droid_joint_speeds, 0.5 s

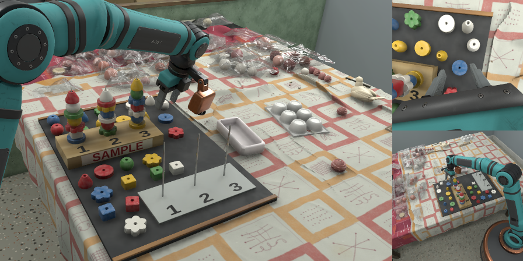R joints -38 21 88 21 70 88, 643 554 78, -19 28 -94, 84 54 0, 58. Camera 337 -487 636, 31 80 -52, 94 -33 7

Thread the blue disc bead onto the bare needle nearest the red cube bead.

[0.00, 0.00, 0.01, 0.00, -0.01, 0.00, 0.48]
